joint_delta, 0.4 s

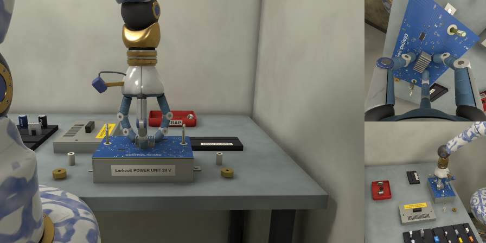R joints -6 19 -13 120 2 45 -25, 427 -45 68, -6 -4 -100, 95 30 -7, 42, tips 0 -31 146, 22 14 145, -24 15 146. Torso joints 468. Base. Camera -151 -278 274, 93 25 -26, 26 -97 2

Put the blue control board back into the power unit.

R500486498492496522501507t500500500i508502502m497501501 B500500500
